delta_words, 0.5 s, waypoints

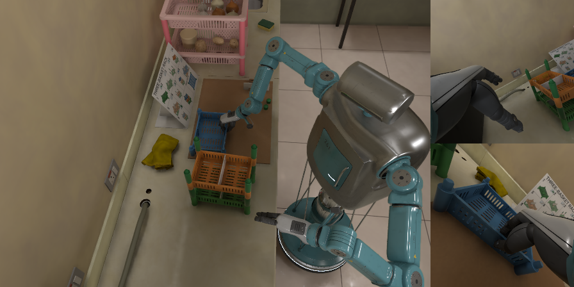R -30 1374 1058, -14 99 2, -98 -14 13, 0, tips 15 38 124, 21 51 125, 5 51 125. L 127 1023 416, -34 84 41, 89 43 -14, 96, tips 16 13 123, 21 -104 125, 4 -107 125. Base. Camera 1418, -5 81 58, 100 6 0

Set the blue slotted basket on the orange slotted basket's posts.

R up 26 tipaway 2 tipleft 11 open 1t501515495i499491496m500494497 L right 0t500500500i501499499m500500500 B500500500
